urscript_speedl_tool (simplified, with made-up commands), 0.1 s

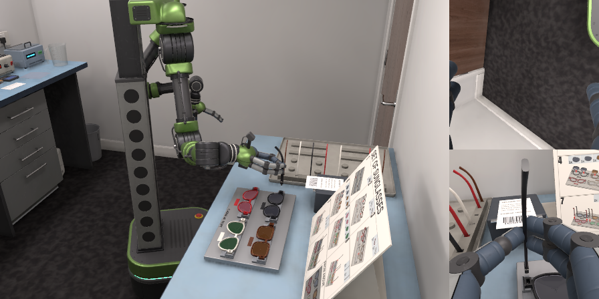R 165 630 1147, 92 18 -33, -33 -4 -94, 0, tips 0 -8 145, 12 9 147, -12 8 147. L -97 863 2029, 53 84 -9, -84 53 8, 126, tips 0 75 145, 12 -74 147, -12 -74 147. Base. Camera 1652, -1 44 90, 100 2 0

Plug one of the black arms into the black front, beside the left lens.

right: speedl(in_tool([-0.050, -0.002, 0.010, -0.06, 0.03, -0.02]), a=5)
right: rq_move(255)
right: set_thumb([0.000, 0.000, 0.000])
right: set_index([0.000, 0.000, 0.000])
right: set_middle([0.000, 0.000, 0.000])
left: speedl(in_tool([0.000, 0.000, 0.000, 0.00, 0.00, 0.00]), a=5)
left: rq_move(0)
left: set_thumb([0.000, 0.000, 0.000])
left: set_index([0.000, 0.000, 0.000])
left: set_middle([0.000, 0.000, 0.000])
set_base([0.000, 0.000, 0.00])
